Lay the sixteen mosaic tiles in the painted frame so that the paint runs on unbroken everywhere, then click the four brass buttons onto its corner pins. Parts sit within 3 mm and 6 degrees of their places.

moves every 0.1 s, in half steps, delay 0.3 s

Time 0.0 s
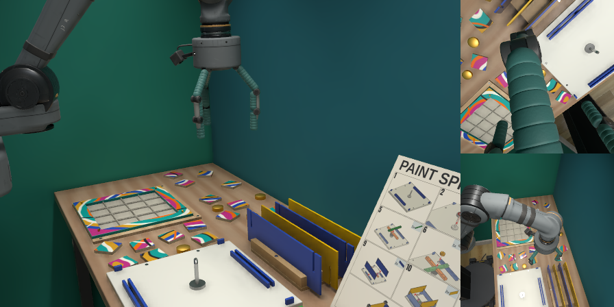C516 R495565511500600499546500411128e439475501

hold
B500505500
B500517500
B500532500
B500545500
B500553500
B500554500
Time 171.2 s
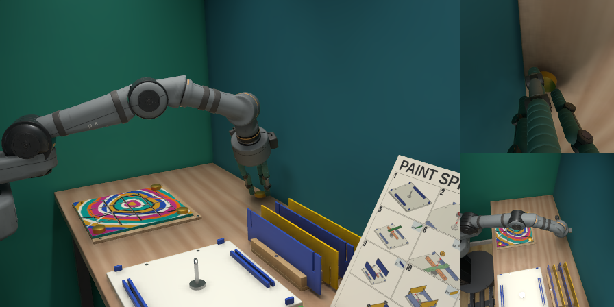C516 R518626589515588546474548416038e450550544

R383472494499474502500
R377482493498472501500
R375488494498470501500
R375494494499470504500
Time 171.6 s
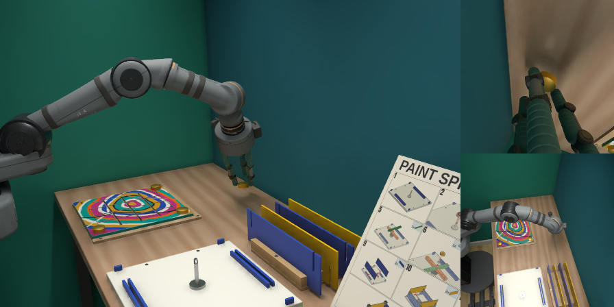C516 R500618589509587548486549414038e436531545

R375496494499470504500
R376498495499470504500
R375500494497468503500
R375502494498468501500
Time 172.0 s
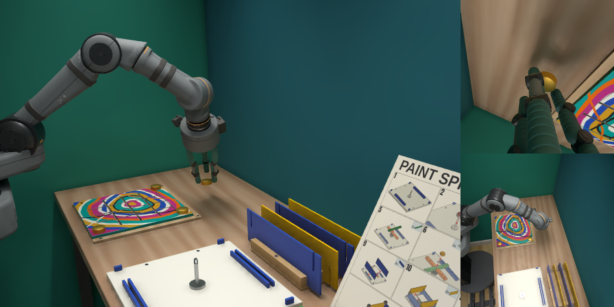C516 R473615588499587549505549413038e421519546

R375502494499470502500
R375504494499470504500
R377508493497470503500e443482510
R377510493497470503500e442486512
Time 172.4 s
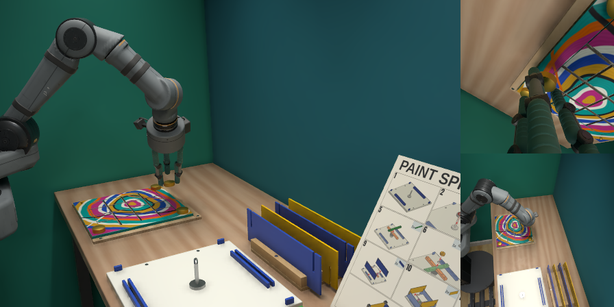C516 R446615587489588547524548416038e408511547

R375510494499470502500
R375512494499470502500
R379514493499470502500
R393514493498474501500
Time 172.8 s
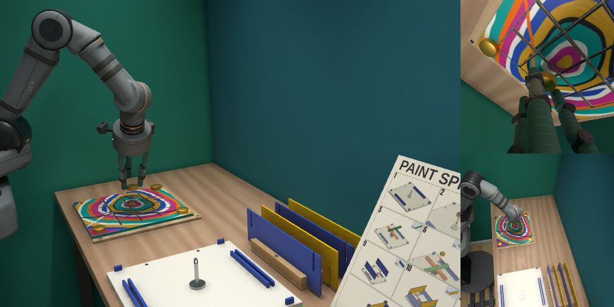C516 R422616586479588543539548421038e397508549

R412516495497478503500
R442516497499486504500e481506509
R471514498499492502500
R490508499
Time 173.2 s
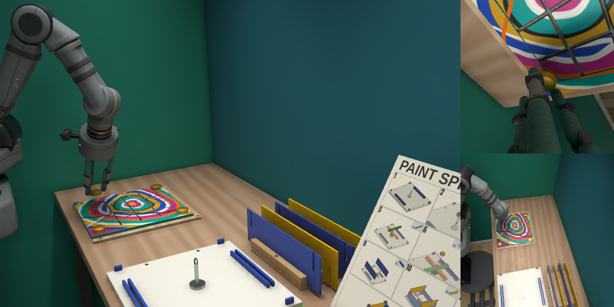C516 R396619585471588538554548431038e386505551

hold
hold
hold
R500504500
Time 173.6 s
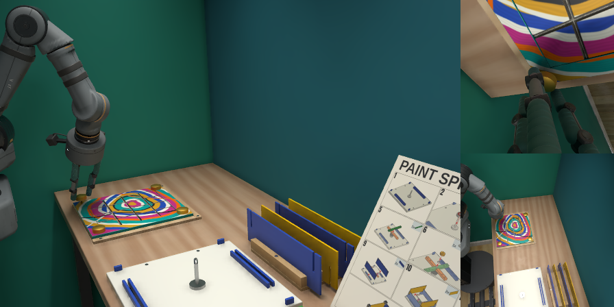C516 R388622584468588536559548435038e383506552

R500508500
R500510500e504508501
R500508500e496508501
R500506500
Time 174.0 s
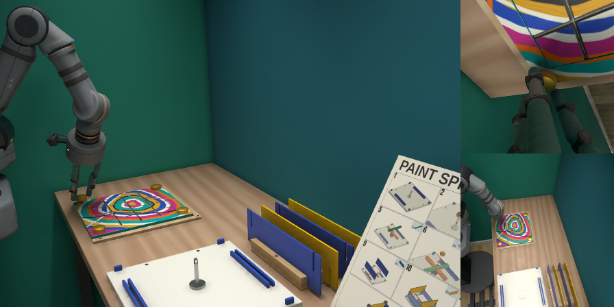C516 R388622584467588536559548435038e384506552

R498506499
R500506500
hold
hold
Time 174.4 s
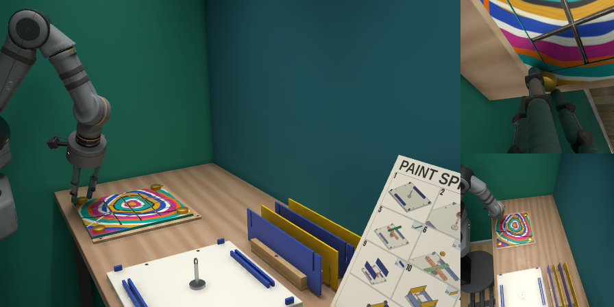C516 R388624584467588536559548435038e384508552

R500500500
hold
hold
R500500500500500500518
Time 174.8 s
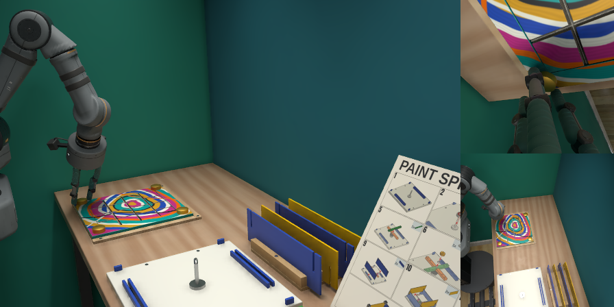C516 R388625584467588536559548435038e384508553

hold
hold
hold
hold
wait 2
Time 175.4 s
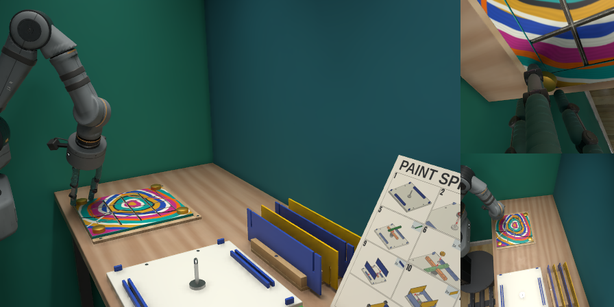C516 R388625584467588536559548435056e385508553

R500500500498500499500
R500500500497500497500
R500500500490500491500
R499500498484500485500
R501502498477500481500
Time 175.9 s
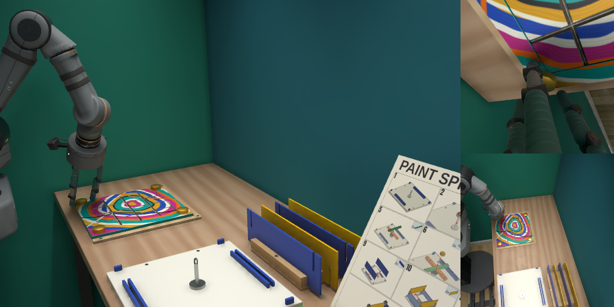C516 R388625584468588535559547434056e384508553

R503504497473500477500
R503506497474500476500
R501506498474500476500
R501506498477500479500
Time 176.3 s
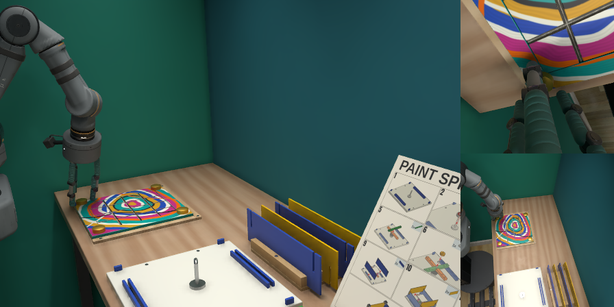C516 R388625584479595522564531429056e376505556

R502506501482500482500
R502504501489500488500
R502500501493502494500
R501500498497502497500
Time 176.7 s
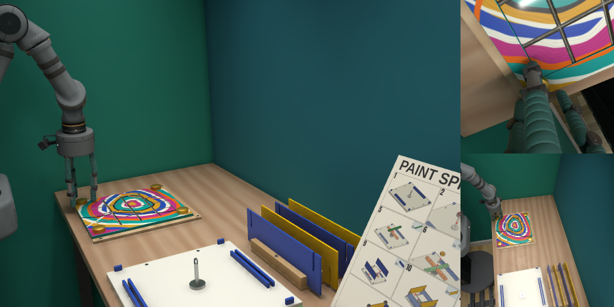C516 R389626583495600504567506426056e366504561

hold
hold
R500500500
hold
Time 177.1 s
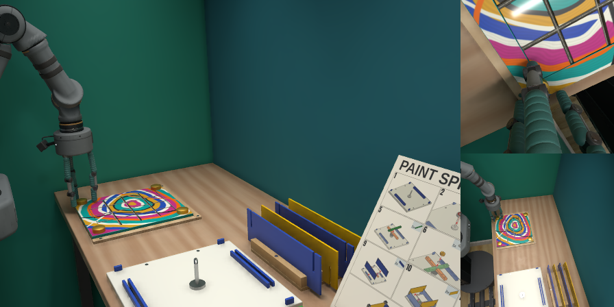C516 R389627584500600500567500426056e363504563

hold
R500500500500500500465
hold
hold
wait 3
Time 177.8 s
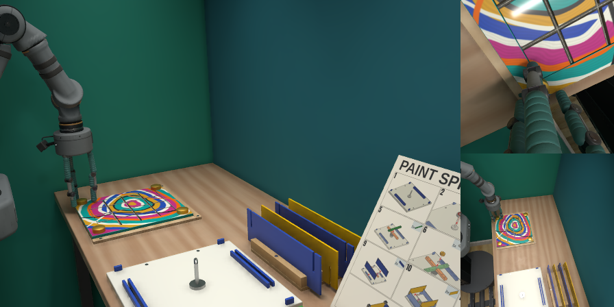C516 R389627584500600500567500426048e363504563

hold
hold
hold
hold
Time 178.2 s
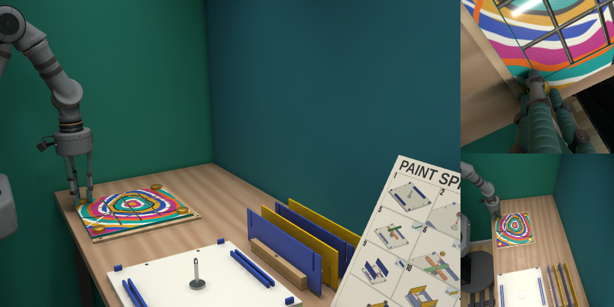C516 R389627584500600500567500426031e363504563

hold
hold
R500502500
R500508500
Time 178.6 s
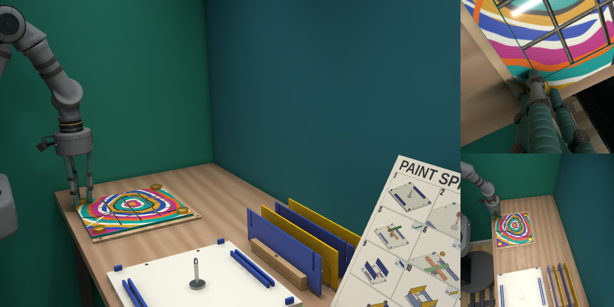C516 R389627584500600500567500426030e363504563

R500512500
R500516500
R500522500
R500526500
R500528500
R500528500
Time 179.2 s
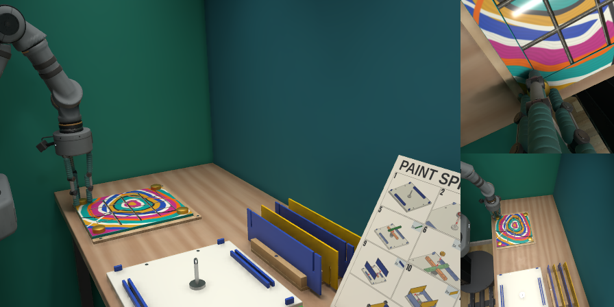C516 R389627584500600500567500426030e363504563

R501502502
hold
R500502500
hold
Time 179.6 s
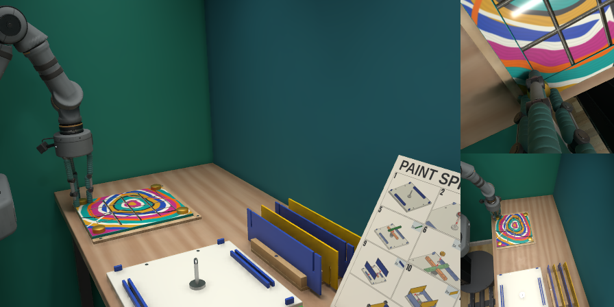C516 R389628584500600500567500426030e364505563

hold
hold
R500498500
R500496500
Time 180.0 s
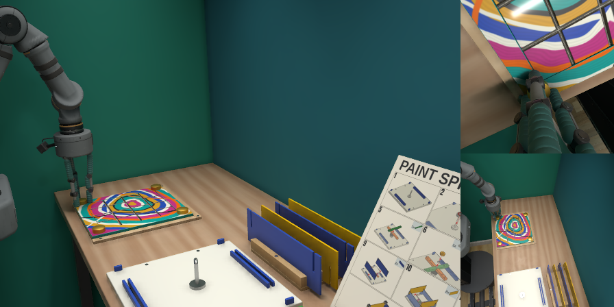C516 R389628584500600500567500426030e364505563

hold
R500498500
hold
hold
hold
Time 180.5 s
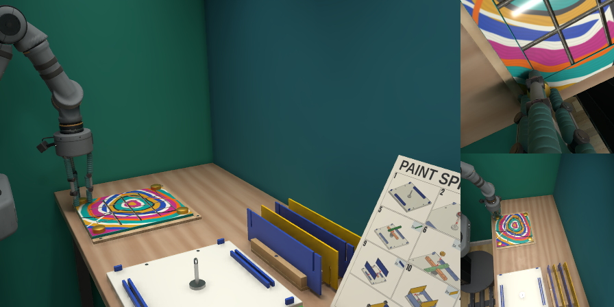C516 R389627584500600500567500426030e363504563

R500500500500500500512
hold
hold
hold
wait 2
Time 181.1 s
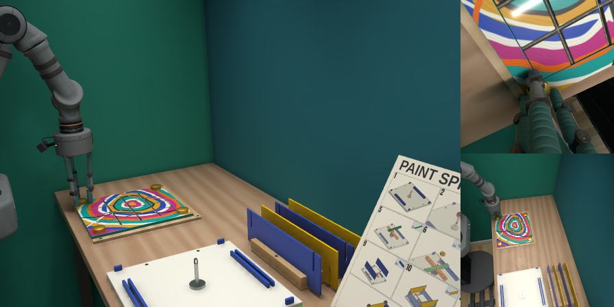C516 R389627584500600500567500426039e363504563

R500498500
R500492500
R500488500
R500488500499500502500
R500490500
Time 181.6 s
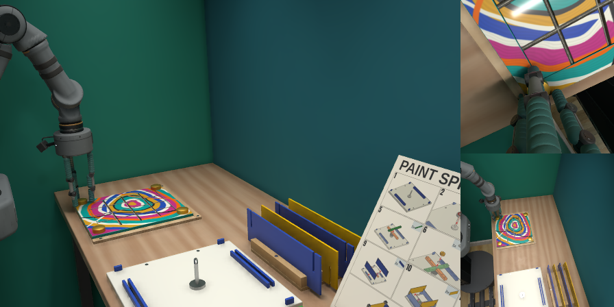C516 R389626584500600500567500426042e363504562

hold
R500498500
R500498500500500500474
hold
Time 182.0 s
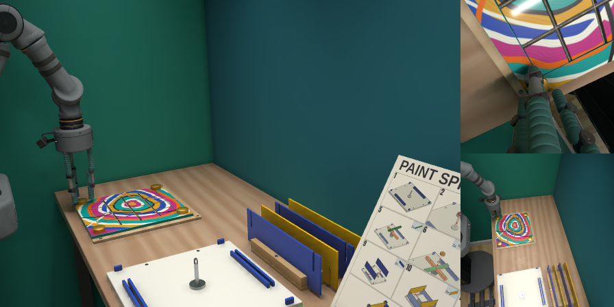C516 R389624584499600500567500426042e362503562

hold
hold
hold
hold
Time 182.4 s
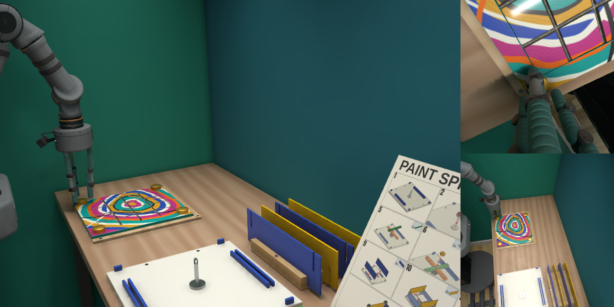C516 R389624584499600500567500426035e362503561

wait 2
R500502500
R500504500
R500506500
R500510500
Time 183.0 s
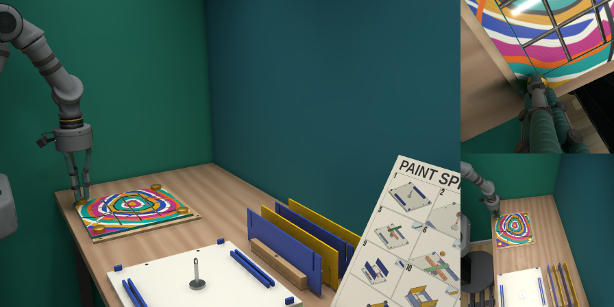C516 R389624584499600500567500426016e362503561

R500512500
R500514500
R500520500
R500524500
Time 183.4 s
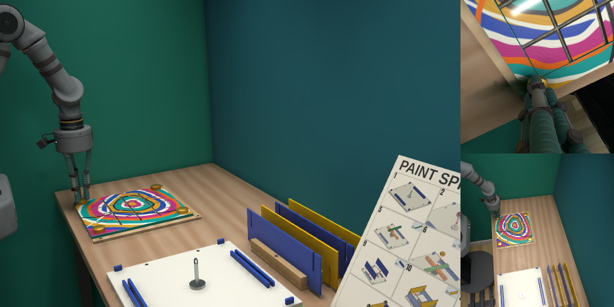C516 R389625584500600500567500426016e362503562

R500528500
R501502502
R502502501
hold
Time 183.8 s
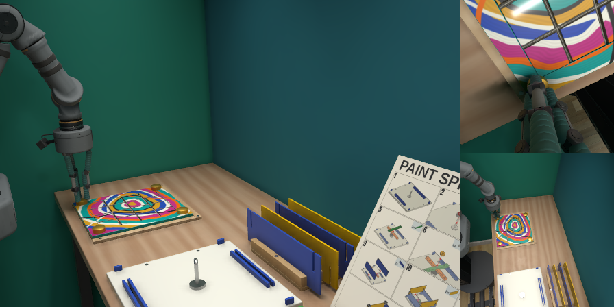C516 R389625584500600500567500426016e363504562

hold
hold
R498502499
hold
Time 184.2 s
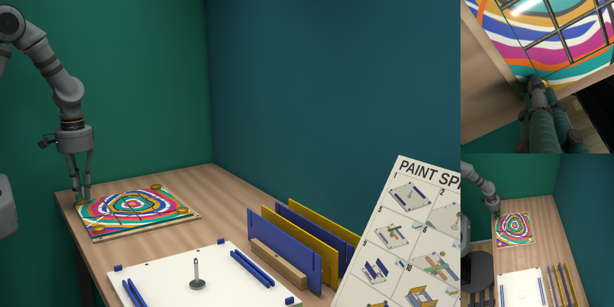C516 R390625584500600500567500426016e363504562

R496500499
R497498497
R498496499
hold
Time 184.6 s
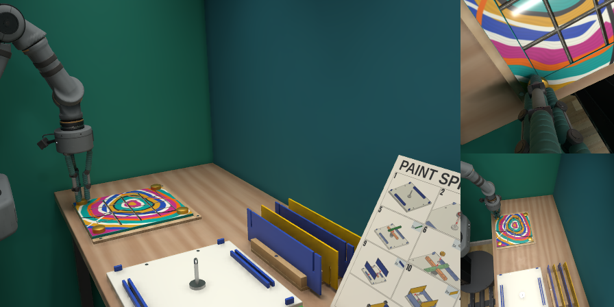C516 R389625584499600500567500426016e362504562

hold
R502500501500500500528
R500498500501500498500
R500498500
R500500500
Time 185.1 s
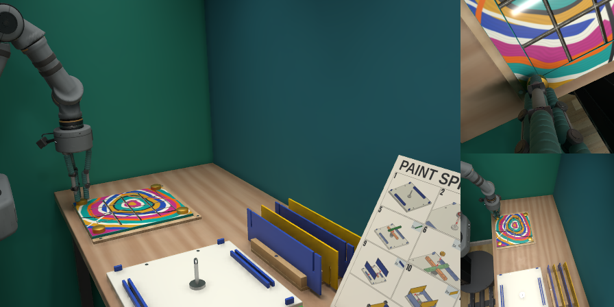C516 R389625584499600500567500426016e362503562

R502506501
R502512499
R501514498
R502510501
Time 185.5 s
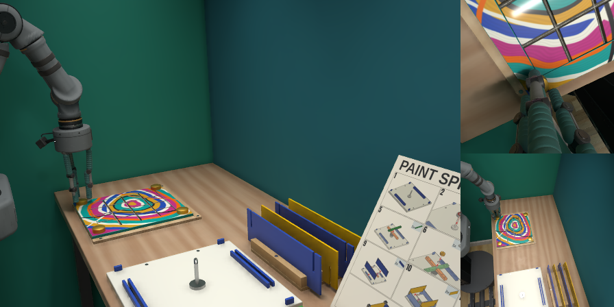C516 R389625584500600500567500426040e362503562

hold
hold
R500500500500500500483
hold
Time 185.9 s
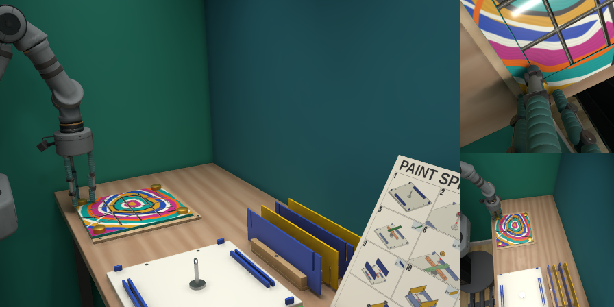C516 R390627584500600500567500426044e363504563

hold
hold
hold
hold
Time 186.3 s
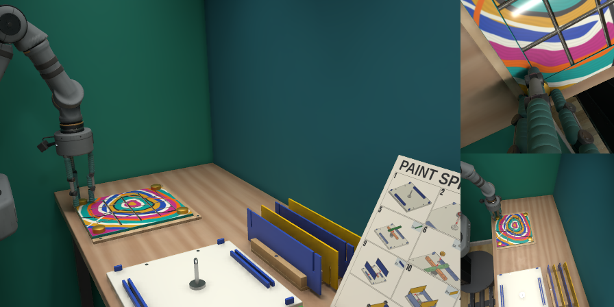C516 R389627584500600500567500426033e363504563

R502500501500500500495
R502498501
hold
R502496501
